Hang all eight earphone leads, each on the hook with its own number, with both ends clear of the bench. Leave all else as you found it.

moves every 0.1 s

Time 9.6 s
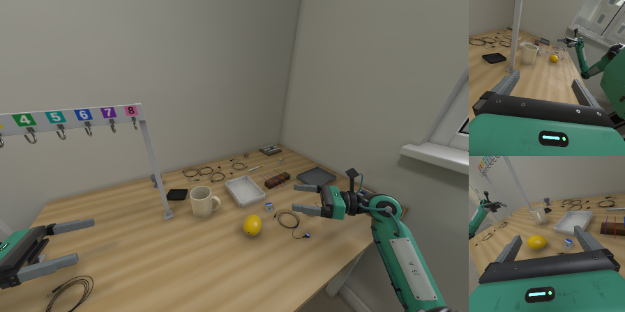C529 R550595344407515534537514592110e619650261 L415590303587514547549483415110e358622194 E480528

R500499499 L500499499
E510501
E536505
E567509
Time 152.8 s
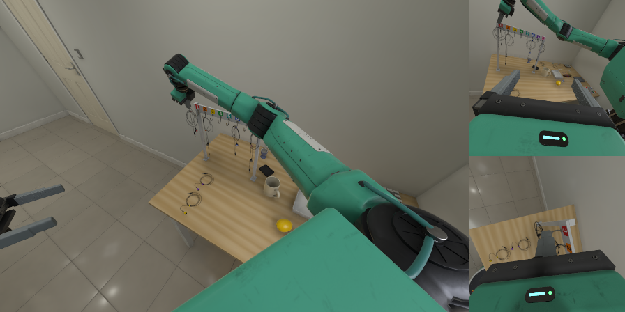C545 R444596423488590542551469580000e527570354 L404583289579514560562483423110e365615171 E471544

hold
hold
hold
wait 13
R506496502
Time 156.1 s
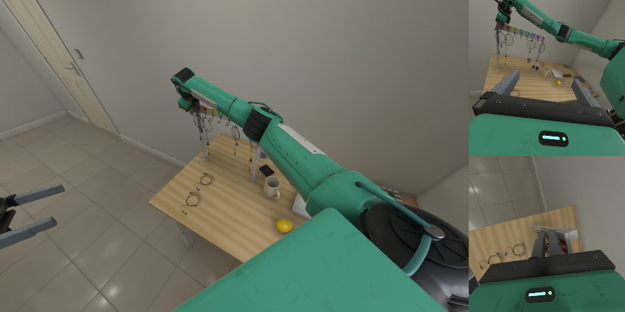C545 R445609433488590542551470580008e524573352 L404583289579514560562483423110e365615171 E471544

hold
hold
hold
hold
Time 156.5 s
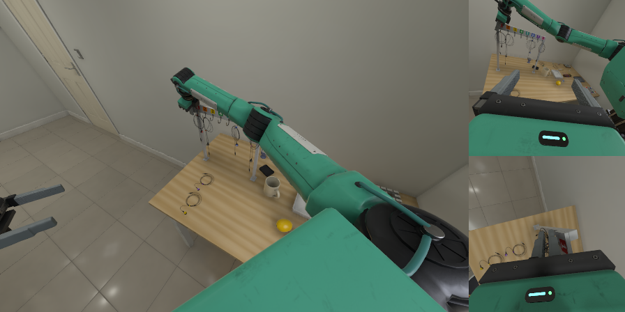C545 R445609433488590542551470580008e524573352 L404583289579514560562483423110e365615171 E471544

hold
hold
hold
hold
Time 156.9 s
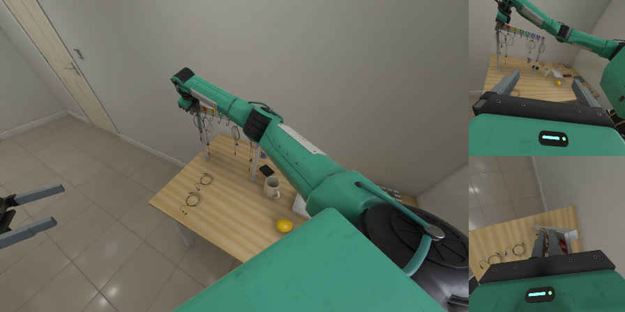C545 R445609433488590542551470580008e524573352 L404583289579514560562483423110e365615171 E471544

hold
hold
hold
hold
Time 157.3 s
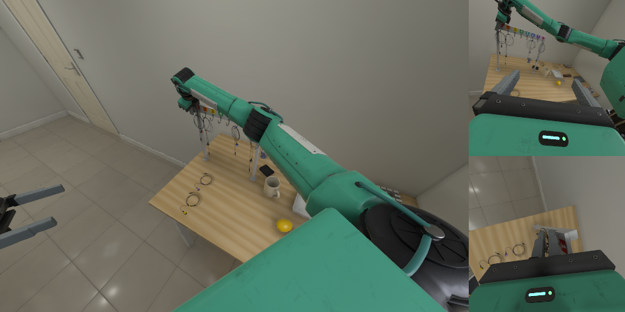C545 R445609433488590542551470580008e524573352 L404583289579514560562483423110e365615171 E471544

hold
hold
hold
hold
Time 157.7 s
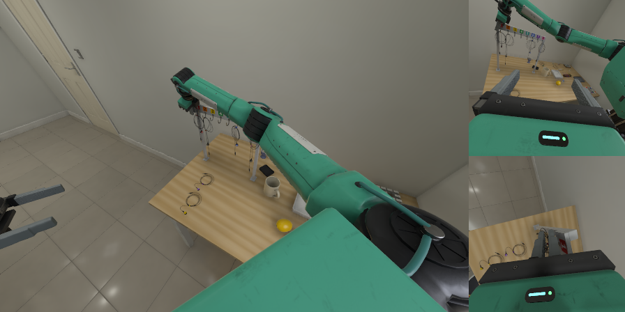C545 R445609433488590542551470580008e524573352 L404583289579514560562483423110e365615171 E471544

R498497494
R494496487500500501516e497505498
R488493477
R485492469
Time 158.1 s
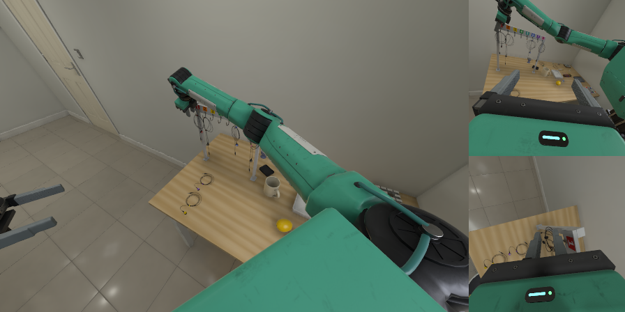C545 R442608427488590542552470580024e524575352 L404583289579514560562483423110e365614171 E471544

R491495466500502501500
R502501467500505502500
R520508470500509503500
R535514473499513504500
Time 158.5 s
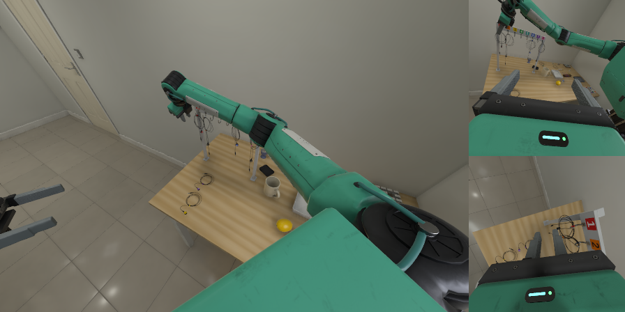C545 R442607414489589543558471576024e531580354 L404583289579514560562483423110e365614171 E471544

R545519474499515505500
R547519474499515505500e543528499
R548520474499515505500e542528496
R547520475500515505500
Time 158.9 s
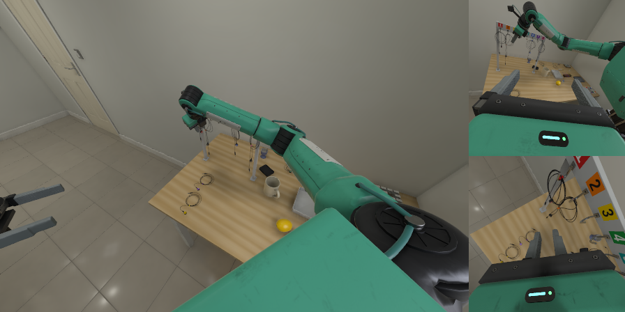C545 R461615403492589545576476561024e551592354 L404583289579514560562483423110e365614171 E471544

R547520475500515505500
R548520475500515506500
R548519476500515506500e547506491
R549520475500516505500e548503489
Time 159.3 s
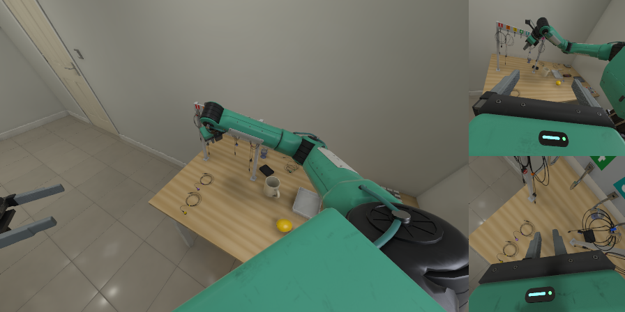C545 R479622394494588547587482545024e572599350 L403583289579514560562483423110e365614171 E471544

R548520475500515505500
R548520474500515506500
R547519475501515506500
R547520476501515505500
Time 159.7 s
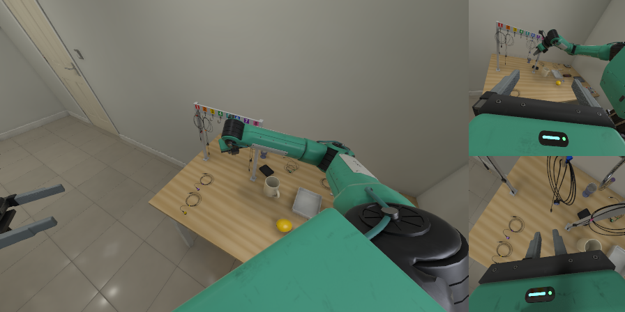C545 R501632382498587549597490521024e592602343 L403583289579514560562483423110e365615171 E471544

R547519478500514505500
R547519482500514505500
R546520489500513504500
R545520496499511503500
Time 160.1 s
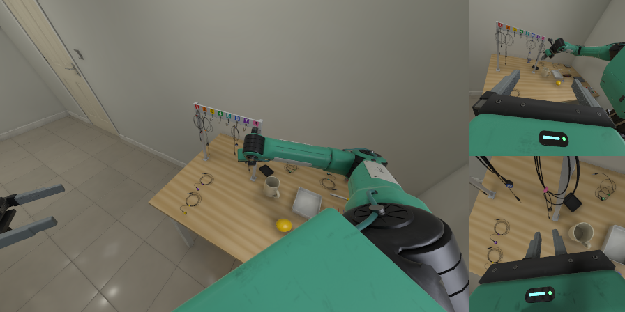C545 R519639375502587550600496502024e611600332 L403583289579514560562483423110e365615171 E471544

R545520503497509501500
R545520510496508500500
R546521517496508499500
R544520522496507499500
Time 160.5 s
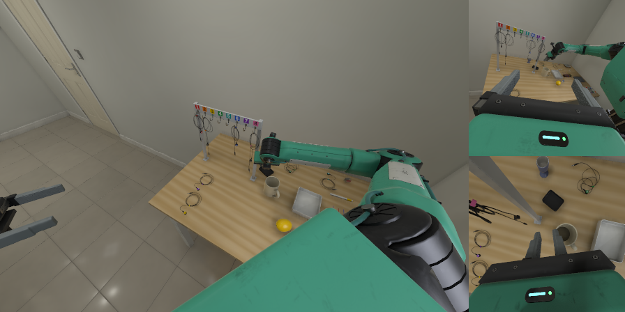C545 R541650379508589544599497487024e624592325 L403583289579514560562483423110e364615172 E471544

R544519525495506499500
R545519526495506499500
R545519526496507499500
R545517526498508499500
